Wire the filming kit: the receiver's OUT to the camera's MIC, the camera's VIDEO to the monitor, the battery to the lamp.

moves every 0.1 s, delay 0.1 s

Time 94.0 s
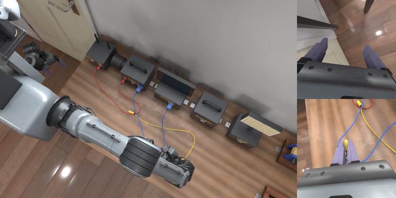C573 R507788278444565552568500573011e492676257 L363840398530594487411523461094e321802323

R540477498500517501500
R540481498500518500500
R539486499501518500500
R538489498501518500500
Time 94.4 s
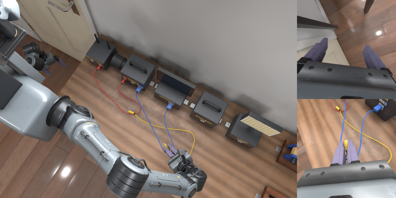C573 R525780277460564565585500552011e484680243 L363840398530594487411523461094e321802323

R538492497500518500500
R538494497499518499500
R537496496499518499500
R539496492499518499500
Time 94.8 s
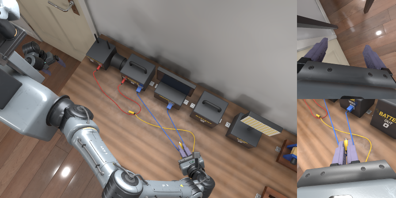C573 R540778278477562575596501528010e481688235 L363840399530595487411523461094e321802323

R542496488498518498500
R545496484497519497500
R550495479495520496500
R554494473494521495500e498508495
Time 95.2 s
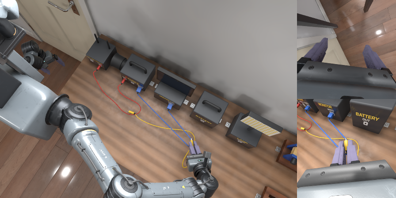C573 R552780282492560580600506505010e483696232 L361839400530595488411523461094e321802323

R560493468493523493500
R508494492499500499500 B500500500
R502490489499496498500
hold
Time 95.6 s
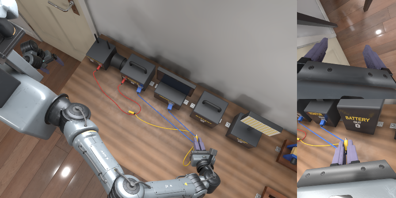C573 R555780284493557582599511501010e484700231 L363840398530594487411523461094e321802323

hold
hold
hold
R510495487
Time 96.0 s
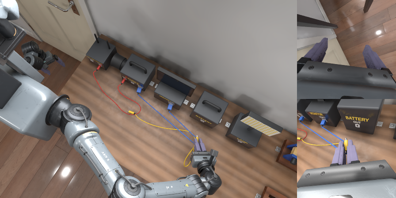C573 R556781284493557582599512500010e484701232 L362840399530595487411523461094e321802323

hold
R508495488
R506496491
R505497492
